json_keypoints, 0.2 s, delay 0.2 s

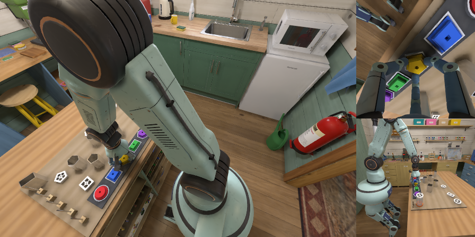R 340 6 39, 3 0 -100, 98 18 3, 36, tips 0 -26 147, 24 14 147, -22 12 146. Base. Camera 2 141 669, 24 -57 -78, -92 -39 0
{"arm": {"points": [336.9, 5.9, 159.2, 312.5, 1.1, 38.5, 367.9, 11.1, 40.0], "thumb": [0.0, -25.8, 146.6], "index": [24.0, 13.9, 146.8], "middle": [-21.5, 12.5, 146.3]}, "base": [0.0, 0.0, 0.000]}

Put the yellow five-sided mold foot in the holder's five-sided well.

{"arm": {"points": [336.8, 7.9, 184.0, 307.8, 2.5, 63.2, 371.9, 14.7, 64.9], "thumb": [0.0, -30.4, 146.3], "index": [27.6, 15.7, 146.6], "middle": [-26.1, 15.5, 146.2]}, "base": [0.0, 0.2, 0.000]}
